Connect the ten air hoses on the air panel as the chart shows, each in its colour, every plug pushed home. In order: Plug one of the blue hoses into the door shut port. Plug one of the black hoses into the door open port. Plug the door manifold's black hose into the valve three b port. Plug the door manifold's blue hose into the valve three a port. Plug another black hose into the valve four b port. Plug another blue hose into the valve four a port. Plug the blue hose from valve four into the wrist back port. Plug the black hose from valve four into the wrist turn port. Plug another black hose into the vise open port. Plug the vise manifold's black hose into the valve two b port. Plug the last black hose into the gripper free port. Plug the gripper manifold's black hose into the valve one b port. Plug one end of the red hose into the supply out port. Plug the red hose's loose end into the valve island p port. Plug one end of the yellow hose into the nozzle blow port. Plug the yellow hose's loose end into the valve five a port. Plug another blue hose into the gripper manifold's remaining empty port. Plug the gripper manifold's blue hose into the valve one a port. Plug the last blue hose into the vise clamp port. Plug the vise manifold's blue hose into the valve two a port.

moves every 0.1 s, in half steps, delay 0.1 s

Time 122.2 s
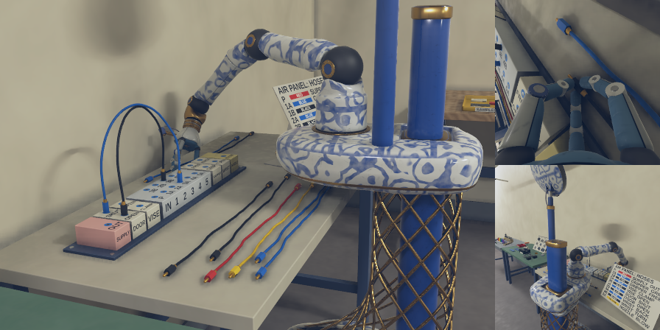C516 R440629689477573435523569569013t500486647i514504646m486504646e508532696

Rt500521487i472488481m527488481
Rt500519488
Rt500514492i478493486m521493487
Rt500514492i477492485m523492485
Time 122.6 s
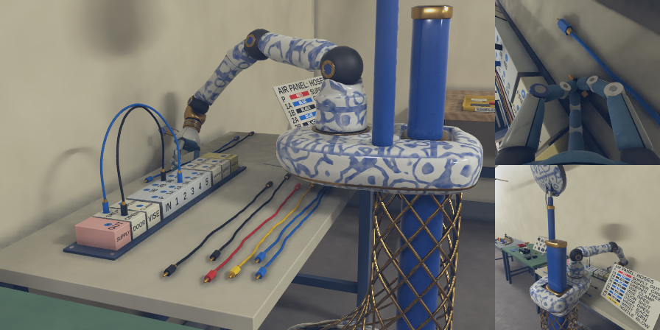C516 R440629688477572435523569569004t500492643i511501644m489501643e508532696

Rt500514491i476491483m523492484
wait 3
R500504500
R500500500
R500498500
R500494500
R500478500
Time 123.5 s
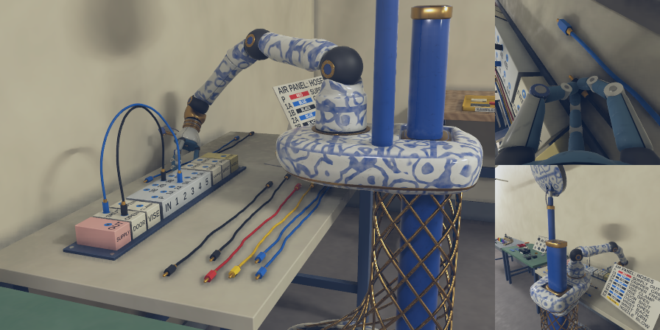C516 R440628688477573435523569569003t500494641i511502644m489502644e508532696

R499462498501498502500
R500454496502494506500
R500456494506492509500
R499472496
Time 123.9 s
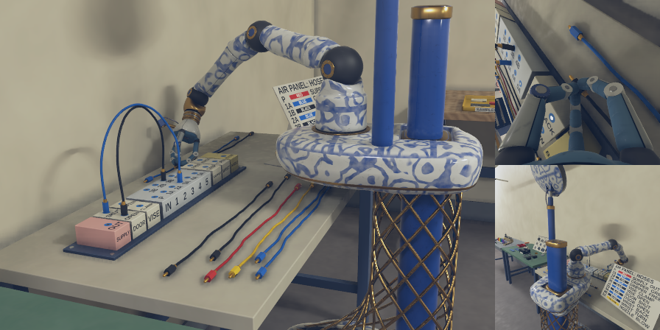C516 R440620688477573436520568570002t500495641i511502644m489502644e509526695

R499490498501498502500
hold
R500500500
hold
hold
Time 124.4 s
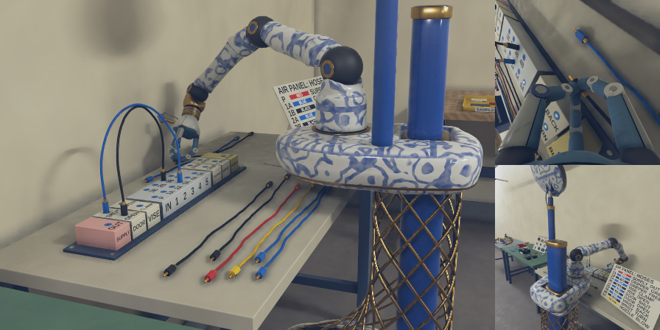C516 R440618687477573436517568572002t500495641i511502644m489502644e510523695

hold
hold
R500484494507492512500
R497470488511484523500
R498466484515480526500
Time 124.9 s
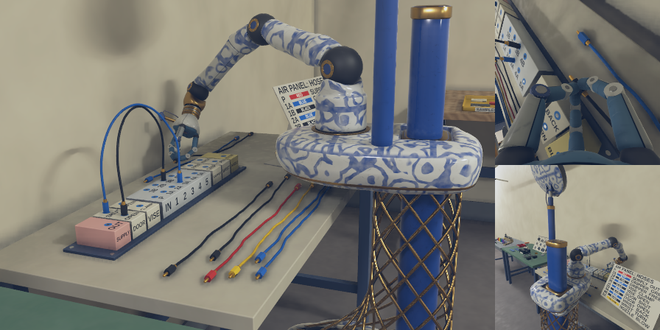C516 R439616687475574438510566574002t500495641i511502644m489502644e510521695

R498468484515478526500
R497468482515478526500
R497470482517478526500
R496472480517478528500
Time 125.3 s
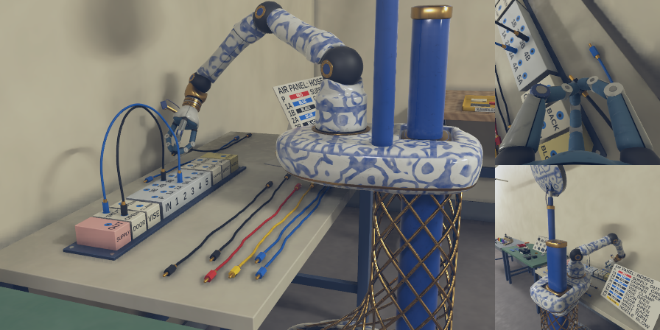C516 R439609683469575442485557581002t500495641i511502644m489502644e515512694

R495474476517478528500
R494478474518478525500
R493482471518478525500
R495480470518478525500
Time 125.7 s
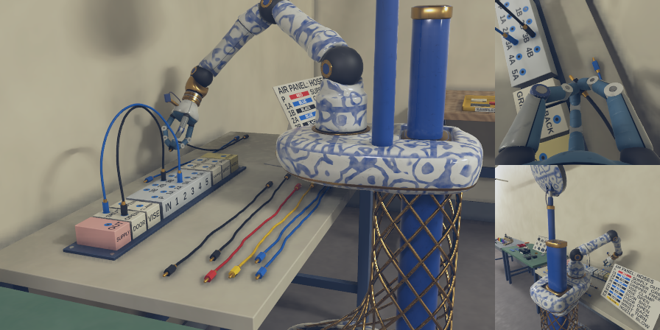C516 R437604678464577447461540583002t500495641i511502644m489502644e519505693

R495480470518478525500
R495480470520478524500
R495482470520478524500
R495482470520476522500
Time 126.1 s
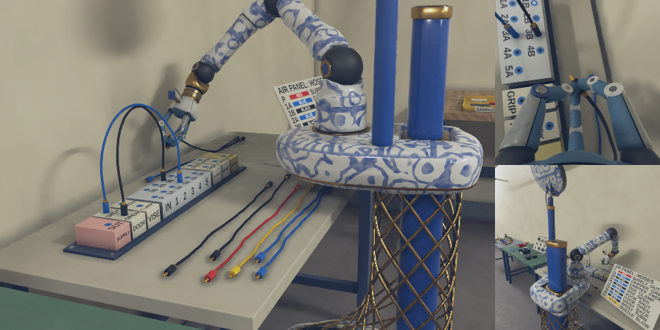C516 R436600671458577452442518580002t500495640i511502644m489502644e523500693

R495482470521478522500
R492482469522478524500
R494482468522478524500
R495482470521478522500
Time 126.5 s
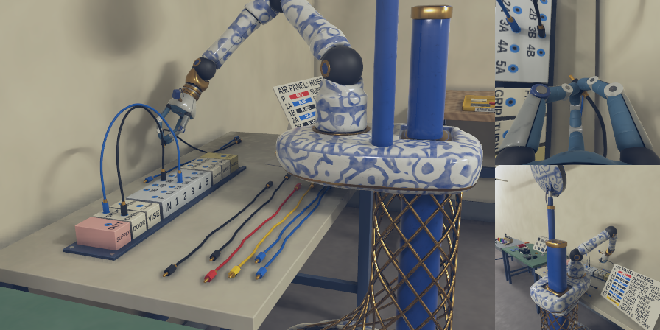C516 R434596664452577457428494569002t500495640i511502644m489502644e526497692

R495482470523478521500
R497484471523478521500
R502486471523478521500
R509492473525478520500
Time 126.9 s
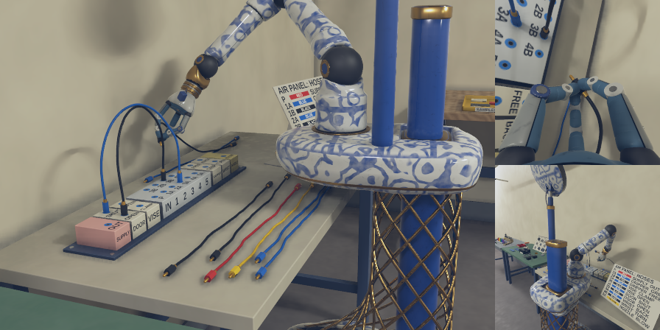C516 R433593658447576462421471554002t500496640i511502644m489502644e528494690

R516498474525478520500
R522500474524478518500
R525502475526478518500
R527506475526478518500
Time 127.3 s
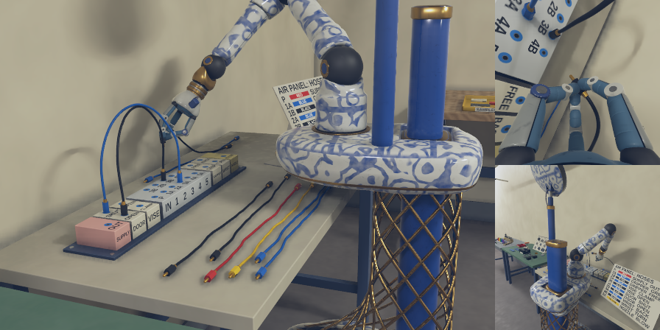C516 R437593653442575467419451532002t500496640i511503644m488502644e530492690

R527506475526478518500
R527506476526478518500
R527506476528480517500
R525506477528480517500
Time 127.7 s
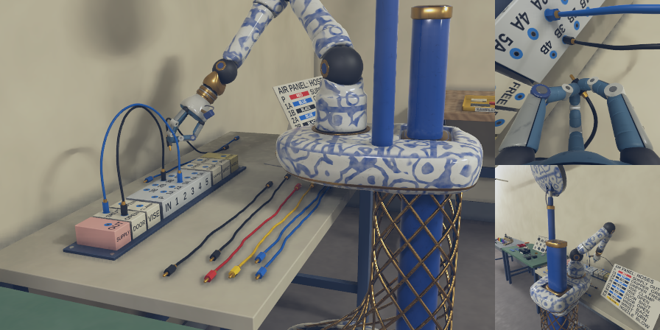C516 R442594648437572472423436508002t500496640i511503644m488501644e532489688

R524508478527480515500
R519518477524482512500
R510528481519486510500
R499540486513492506500
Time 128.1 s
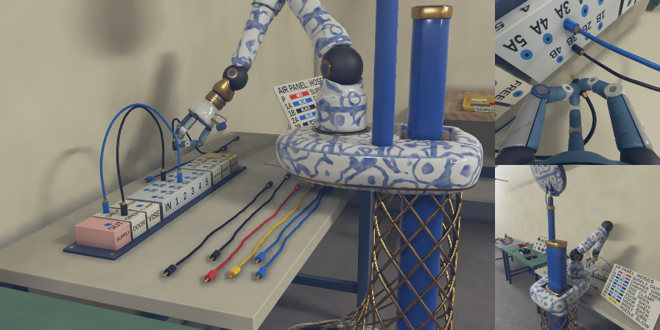C516 R446597643433570477431429484002t500496640i510503644m488501644e528486683

R489548489508496503500
R486544492
R490534495
R495518498
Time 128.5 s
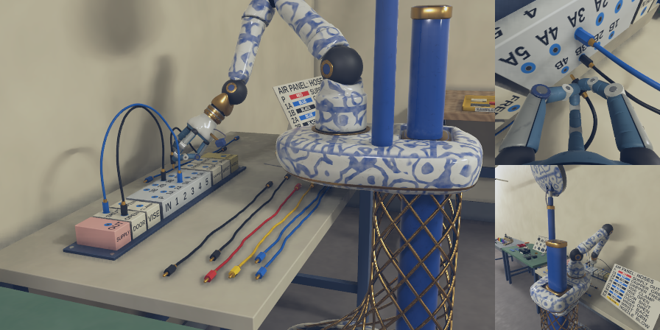C516 R444606641432569478434428479002t500496640i511503644m488501644e519493684

R497506499
hold
hold
hold
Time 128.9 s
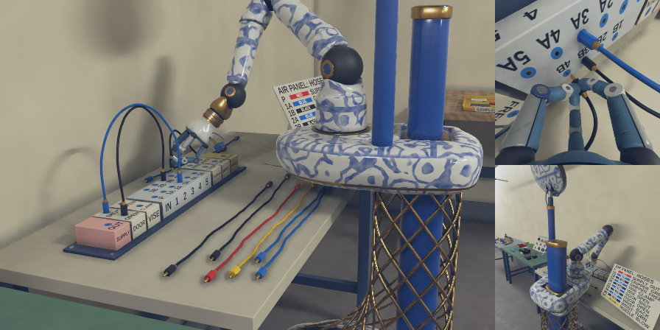C516 R444608640432570478434428479002t500496640i511503644m488501644e517495684

hold
R496506501508500503500
R493514503515500505500
R496512501
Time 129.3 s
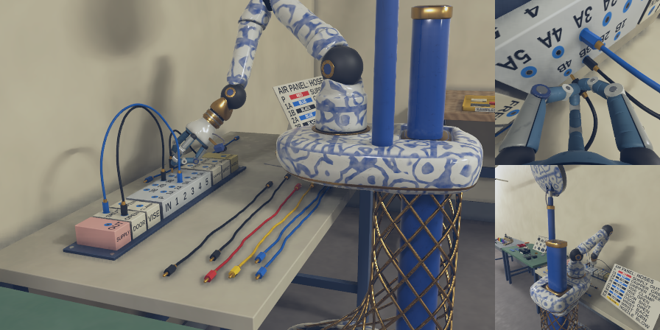C516 R443609641431569481435428476002t500496640i511503644m488501644e515495683

R500508500
R501506502
R500506500502500499500
R500506500
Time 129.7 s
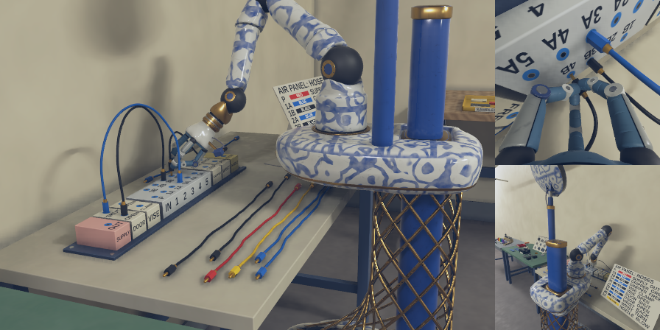C516 R443611641430569483435428474002t500496640i511503644m488501644e512496681

R501506497
hold
R501504497
R501504497500500500500
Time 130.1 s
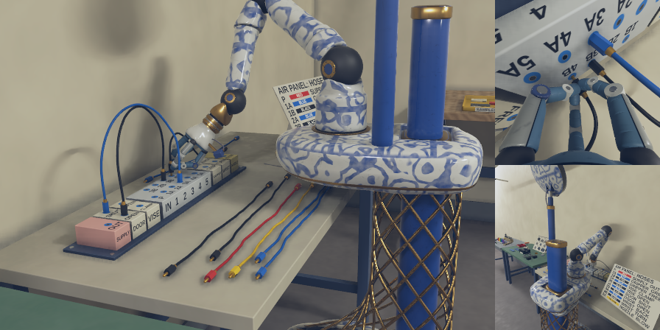C516 R443612641430569483435428474001t500497640i510503644m488501644e511497681

R501502497
hold
hold
R501504497501500497500t500512492i472487477m529489477
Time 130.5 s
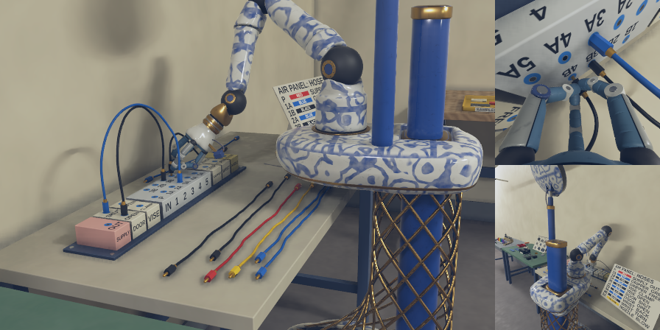C516 R443612641430569483435428474001t500497640i510503644m488501644e511497681

R502506499502500493500t500513492i471486476m530488476
R502508499501500491500t500513491
R500510500503500490500i471486475m531488475
R502510499503500490500
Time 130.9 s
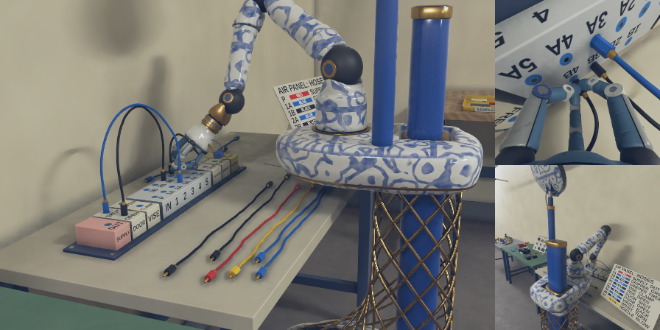C516 R443613641433572484433431473001t500498639i510504644m488502644e510496679

R502512499503500490500
R502514499502500488500
R502514499504500488500
R502516499503500490500t500510493
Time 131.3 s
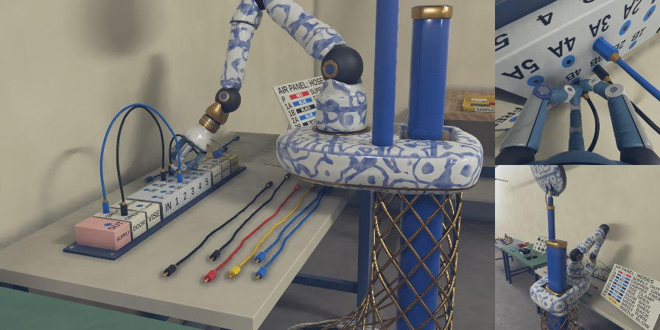C516 R443614641436576485429435472000t500500638i510506644m488502645e509494675

R503516501
hold
Rt500509494m531486474
hold
hold
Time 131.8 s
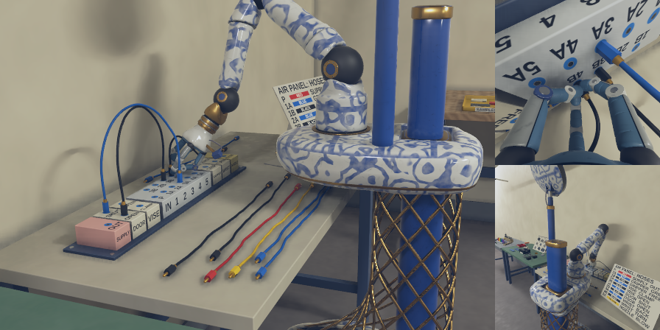C516 R443615641438578486428437471001t500501638i510507644m488503645e508494673

R503506501t500506495i474484478m528487477
R503498501t500496502i485491490m517494489
R503488501t500484507i501500499m501503499
R507480502t500480509i507504503m495507502
R515474505i507507502m494508502
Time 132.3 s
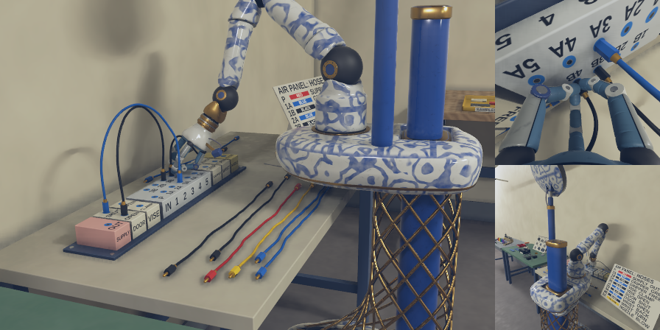C516 R443614641439578486427438471006t500492642i512505644m488503645e509493673

R522472506501500497500i506505502m494508502
R528472511502500493500i502502501m497503501
R533470513504500488500m500501500
R535470512505500481500m501499500
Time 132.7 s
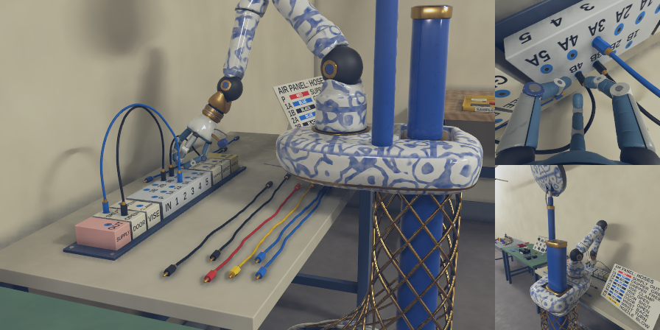C516 R449608642442581487425441471025t500480647i518510647m482511647e514486671

R533468513506502476500
R533468517501506476500
R531472524496512480500
R530478533490520487500
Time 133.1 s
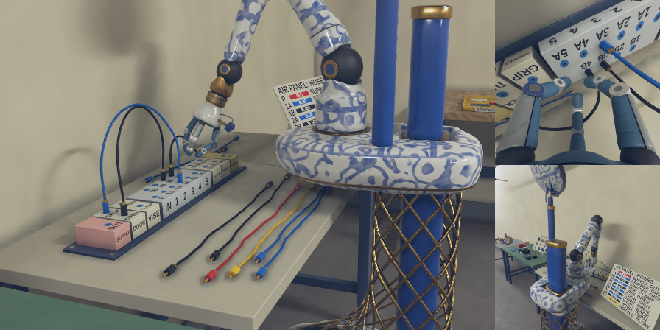C516 R457601646455589490416454472024t500480647i517510647m483510647e522475661

R532480539484526491500
R534482543481530495500
R535484544480532497500
R535486544478532498500
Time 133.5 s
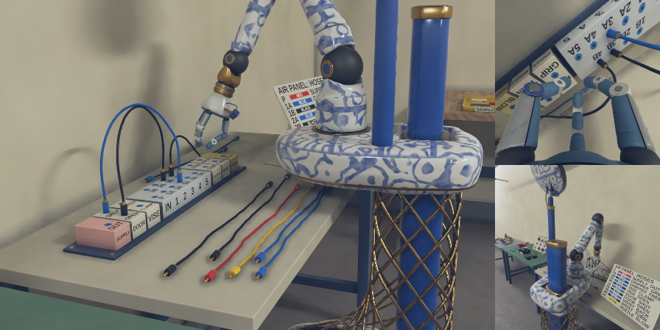C516 R464597654458590488410457495024t500480647i517510647m483510647e532472664

R533486545477530496500
R533484545479530495500
R532484543479530495500
R534486543477530496500
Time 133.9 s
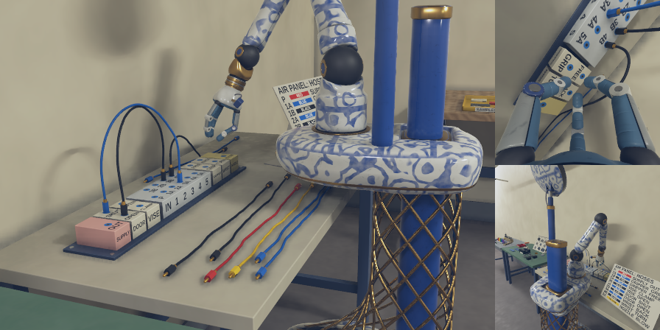C516 R471594664457589484411461524024t500480647i517510647m483510647e545472672

R535486544477530496500
R535486544479532495500
R532486543478530494500
R532486543478530494500e526496494
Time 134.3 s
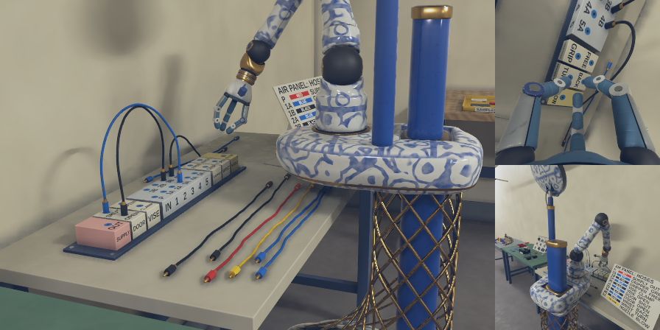C516 R479590673456587479419470550024t500480647i517510647m483510647e555472675

R528486543478530494500
R518488540478530494500
R504492537478530494500
R482496531477530492500
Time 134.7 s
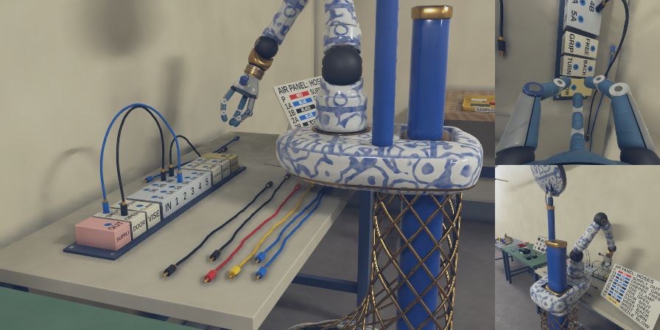C516 R484587682454585475431484571024t500480647i517510647m483510647e560472675

R463498525477528492500
R451500523477528492500
R449500522477530492500
R449500522477530492500
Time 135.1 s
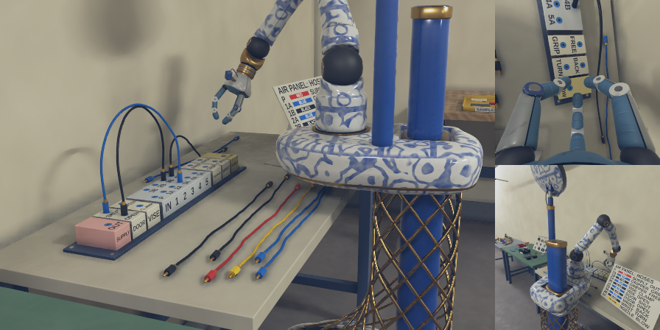C516 R476587688454583470448502585024t500480647i517510647m483510647e555475679

R449500522479528491500
R447500523479528491500
R446500521477530490500
R448500520477530490500
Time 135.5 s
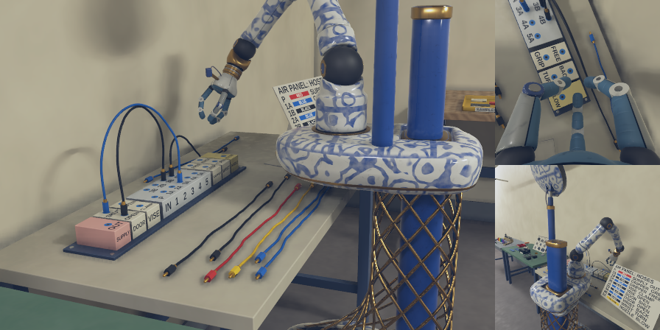C516 R464587693453581466468521593024t500480647i517510647m483510647e546480683

R448502520479528491500
R451508513479528491500
R453514506479528489500
R457522493479528489500
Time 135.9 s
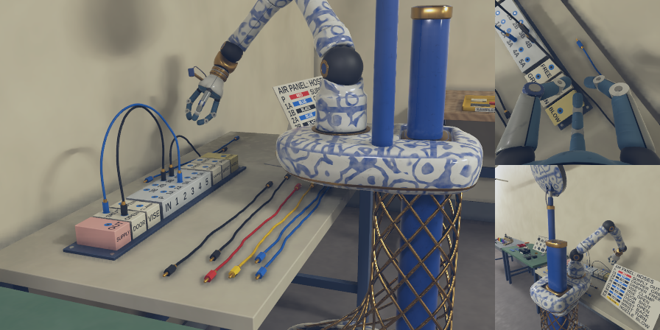C516 R453588696452579462491539592024t500480647i517510647m483510647e537485687

R461528483477528490500
R464534480476526488500
R465536477478526487500
R464536475478526487500
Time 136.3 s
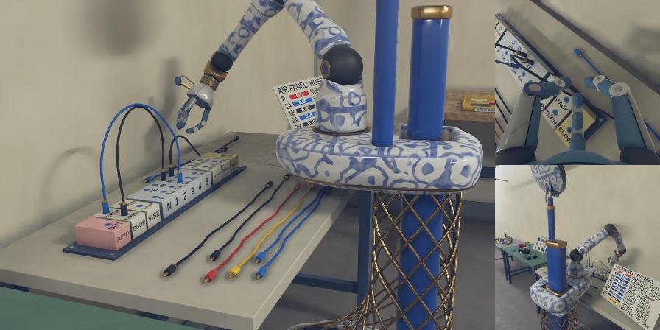C516 R444595693451576458513555583024t500480647i517510647m483510647e529492689

R465536477478528487500
R463536478478526487500
R467534476478524487500
R481522484486516492500
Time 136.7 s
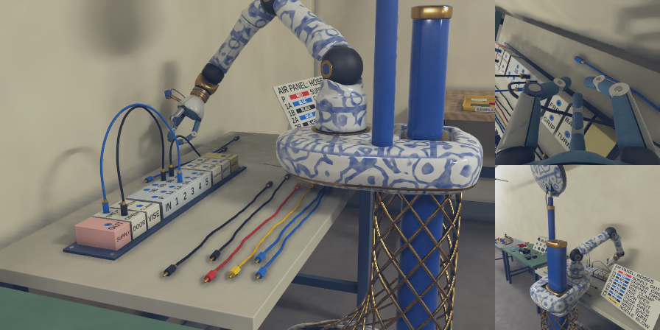C516 R436602687450573454534565567024t500480647i517510647m483510647e521499690

R494506496
hold
hold
R486516491491510495500
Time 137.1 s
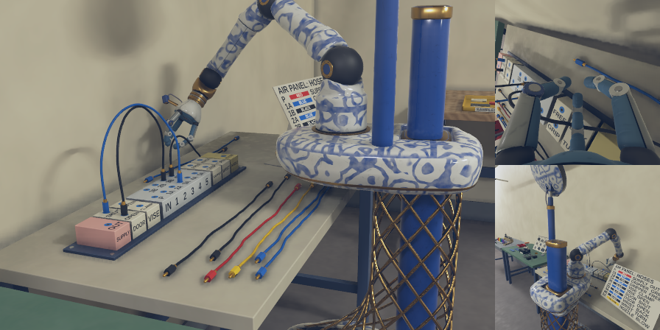C516 R435604686449573454539567563024t500480647i517510647m483510647e519502691

R473534481483518489500
R472546479483516489500
R480548482488512492500
R489544487494508496500
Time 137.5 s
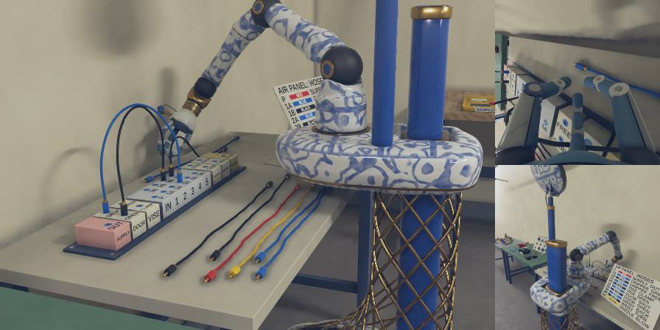C516 R430612682449571451549571551024t500480647i517510647m483510647e514508691

R494538491
R498522494
R499506498
hold
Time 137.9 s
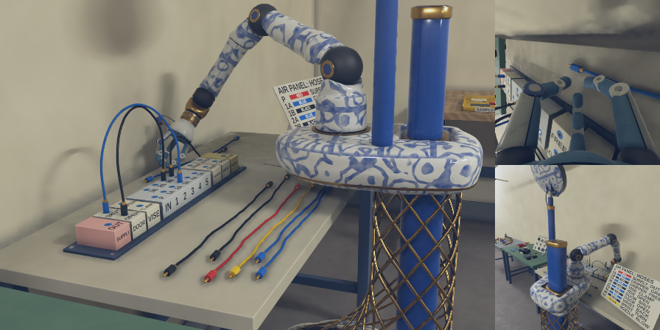C516 R428618681449571451551571549024t500480647i517510647m483510647e511514692

hold
hold
hold
R482508486
R465518471498498501500
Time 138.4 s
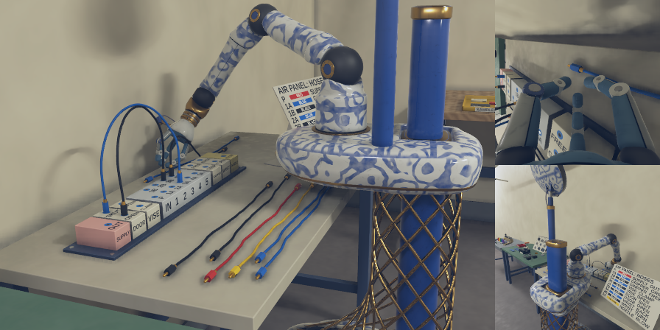C516 R428618681449571451551571549024t500480647i517510647m483510647e511514692

R458524465497498503500
R462522468499498503500
R473522476
R485524484500498500500
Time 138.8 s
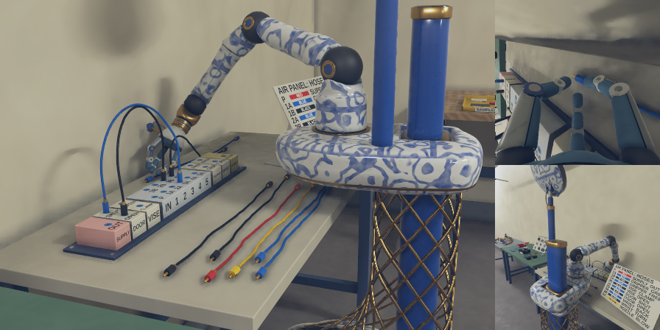C516 R420623674449569449549572549024t500480647i517510647m483510647e505520690

R497516493500494500500
R505506496502490499500
R507500497502488499500
R507500497502486499500
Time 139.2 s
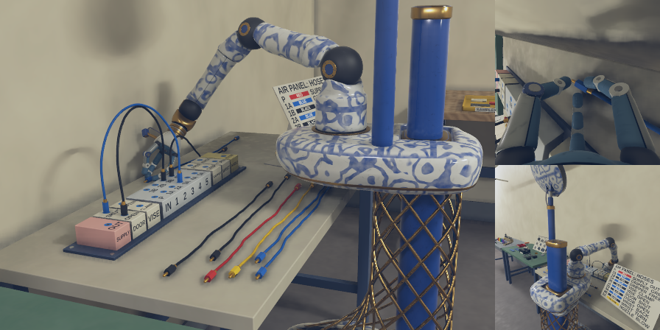C516 R419626672451570447547572551024t500480647i517510647m483510647e502523688

R506500498500486500500
R506500498500488500500
R507500497502488499500
R507500497502486499500
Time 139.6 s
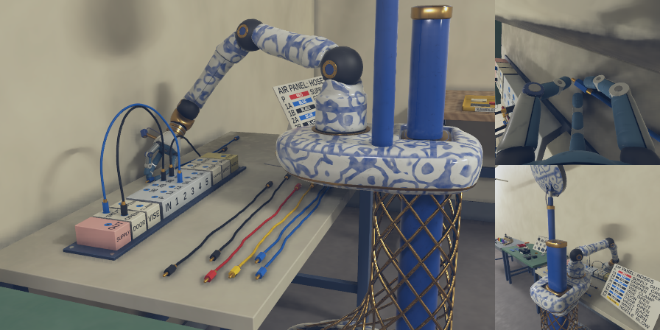C516 R420626671457570443542571556024t500480647i517510647m483510647e501525688

R507500497500486500500
R507500497500488500500
R506500498499488498500
R505498496497486499500
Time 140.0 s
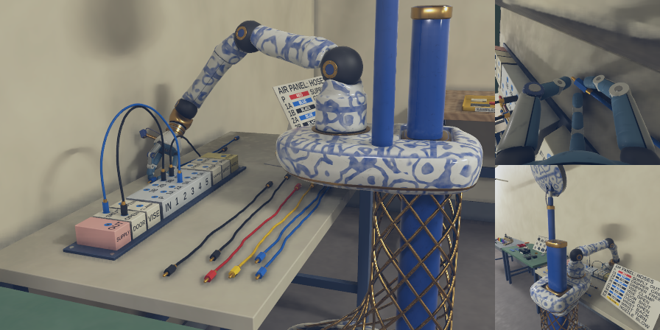C516 R422626671462571440537571560024t500480647i517510647m483510647e500526687

R507500497498486501500
R507500497500488500500
R507500497500488500500
R506500498498486501500
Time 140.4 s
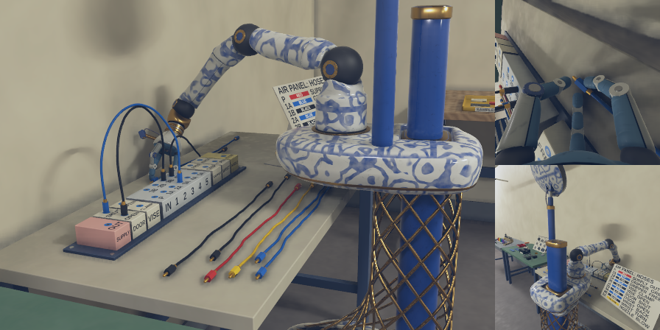C516 R424626670469571436531571564024t500480647i517510647m483510647e499528686

R506500498498486501500
R506500498498488501500
R503504497498490501500
R500508500498492501500
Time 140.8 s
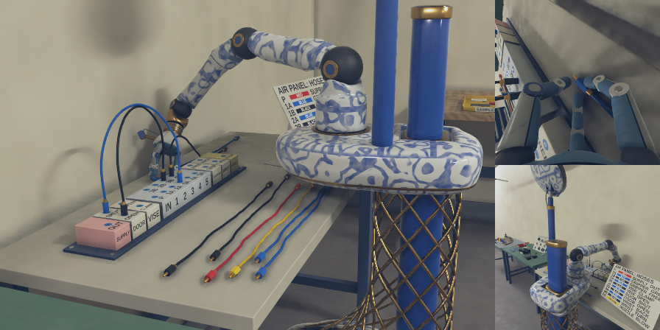C516 R425626669475570433524572565024t500480647i517510647m483510647e498531686

R496514501
R496518501
R497516499
hold
